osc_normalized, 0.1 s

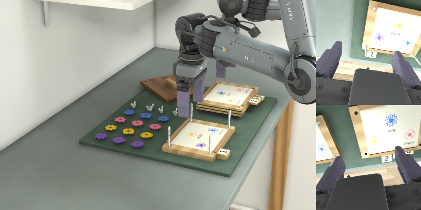R 244 -149 165, 0 0 -100, 0 -100 0, 94. L 244 151 165, 0 0 -100, 0 -100 0, 94. Base. Camera -211 1337 737, 39 -83 -41, -91 -42 -1

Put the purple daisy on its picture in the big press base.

[0.000, 0.000, 0.000, 0.000, 0.000, 0.000, -1.00, 0.000, 0.000, 0.000, 0.000, 0.000, 0.000, -1.00, -0.016, -0.033, -0.001]
